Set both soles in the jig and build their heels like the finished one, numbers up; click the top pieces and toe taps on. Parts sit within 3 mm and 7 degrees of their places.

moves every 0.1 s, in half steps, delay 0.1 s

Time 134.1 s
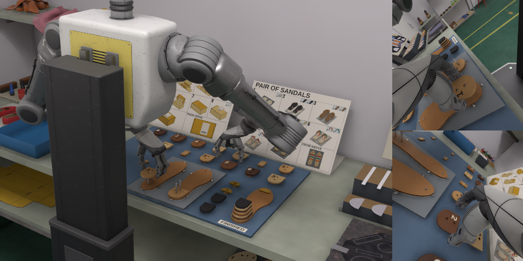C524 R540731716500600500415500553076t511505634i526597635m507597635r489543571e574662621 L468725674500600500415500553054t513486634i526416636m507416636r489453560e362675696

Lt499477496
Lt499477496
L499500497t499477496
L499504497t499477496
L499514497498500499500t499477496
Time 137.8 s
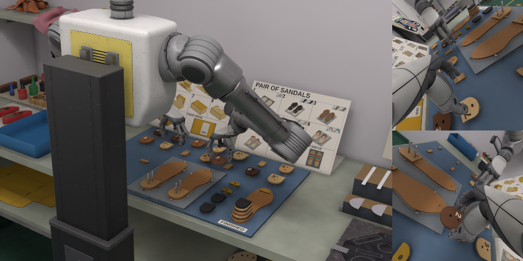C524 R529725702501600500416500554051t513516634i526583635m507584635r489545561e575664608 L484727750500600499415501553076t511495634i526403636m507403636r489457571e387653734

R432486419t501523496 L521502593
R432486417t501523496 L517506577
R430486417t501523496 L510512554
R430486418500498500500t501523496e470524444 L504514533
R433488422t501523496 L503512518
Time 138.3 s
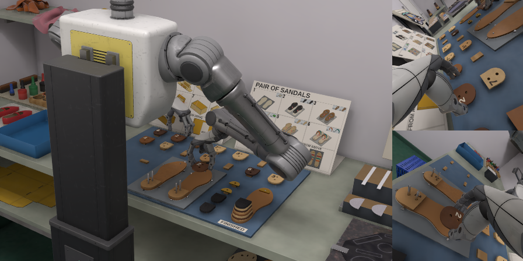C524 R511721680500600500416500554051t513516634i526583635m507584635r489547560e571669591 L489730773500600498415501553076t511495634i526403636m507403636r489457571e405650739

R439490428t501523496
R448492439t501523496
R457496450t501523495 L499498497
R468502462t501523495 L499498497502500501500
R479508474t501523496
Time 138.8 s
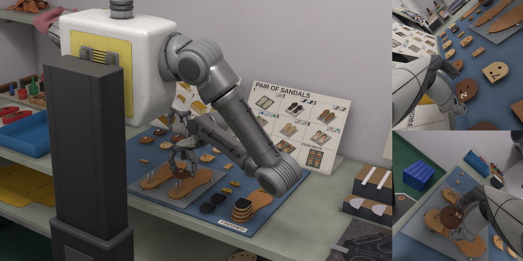C524 R495719662501600500415500553051t513516634i526583635m507584635r489547560e563674577 L490731776500600499415500553076t511495634i526403636m507403636r489457571e409650739

R488508484t500523496
Rt500523496
R499500497t500523496
Rt500523496
Rt500523496
Rt500523496
Rt500523496
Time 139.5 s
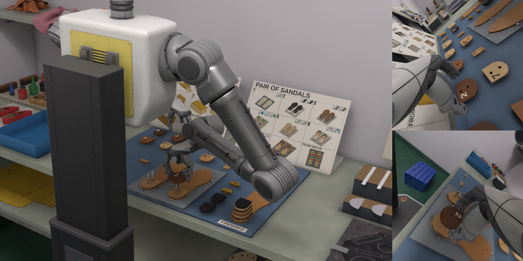C524 R492721659501600500415500553051t513516634i526583635m507584635r489547560e560675574 L490731776500600500415500553076t511495634i526403636m507403636r489457571e409650738

Rt500523496
Rt500523496 L499496497
Rt500523496
Rt500523496
Rt500523496
Rt500523496
R500506500499502502500t500523496
R500512500499502504500t500523496
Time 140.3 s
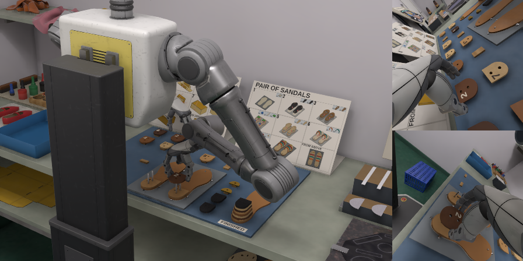C524 R492721659500600500415500553051t513516634i526583635m507584635r489547560e560675574 L489731776500600500415500553076t511495634i526403636m507403636r489457571e408650739

R501512498t500523496 L499498497
R501510498t500523496
R499510497t500523496
R499510497t500523496
R499506497t500523496
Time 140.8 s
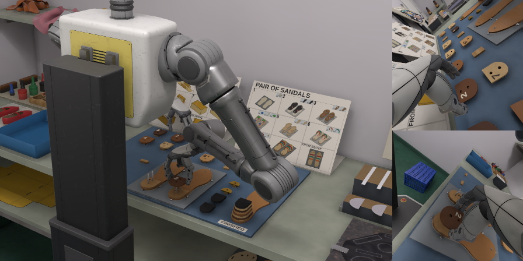C524 R493724659499600499416499554051t513516634i526583635m507584635r489547560e560675573 L489731776500600500415500553076t511495634i526403636m507403636r489457571e408650739

Rt500523496
Rt499523496
Rt499523496
Rt499523496
R500502500t499523496
R500508500t499523496
R499522497t499523496
R499534497t499523496
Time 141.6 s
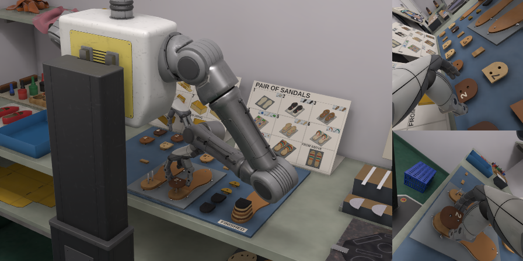C524 R493726659499600499416499554051t513516634i526583635m507584635r489547560e560675573 L489731776500600500415500553076t511495634i526403636m507403636r489457571e408650739

R499532497t499523496
R498524499t499523496
R498514499t499523496
Rt499523496i499489498
Rt499523496
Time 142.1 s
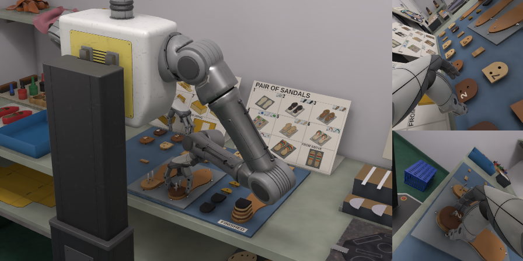C524 R492733659499600499416499554051t513516634i526583635m507584635r489547560e558676572 L489731776500600500415500553076t511495634i526403636m507403636r489457571e408650739

R501498498t499523496
Rt499518497i499492499m500492498 L499500497t500498500m500502499
Rt500506500i500497500m500497500 L499510497t501494500i500503499m500505499
R498502499t500499500i500501500m500501500 L499520497m500505500
L501522498t501495500i500504500m500505500
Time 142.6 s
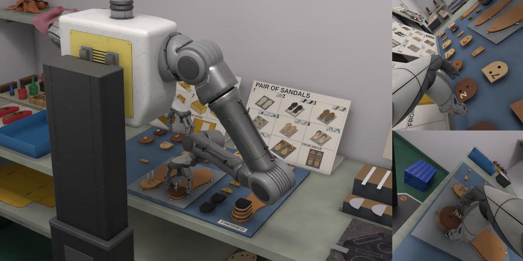C524 R493733659499600499416499554052t513516634i526584635m507584635r489547560e558676572 L489732776500600500415500553073t511493634i526404636m507405635r489457571e409651738

Ri500501500m500501500 L501518498t501495500i500506500m500505500
R501498498t500499500i500501500m500501500 L499510497t501495500i500506500m500505500
R500494500t500498500i500503500m500503500 Li500505500m500505500
R506480506t499494500i500508500m500507500r500499503 Lt501496500i500505500m500505500
R515466518t499492500i500510500m500509500r500497507e515496519 Lt501496500i500505500m500505500
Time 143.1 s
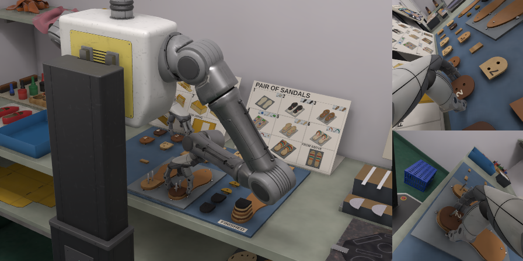C524 R493733659499600499416499554056t512513634i526586635m507586636r489547560e558676572 L490737776500600500415500553057t513485634i526412635m507413635r489457571e412652737

R534466545t499494500m500508500r500497507 Lt500501500i500505500m500499500
R553476570r500498507 Lt500497500i500501500m500501500
R566488582 Lt501488499i499504500m500505499r500500498
R569494585i499500500r500500503 Lt502479497i499507499m500510498r500500497
R567498585r500500502 Lt502477497i499510499m500510498r500500497
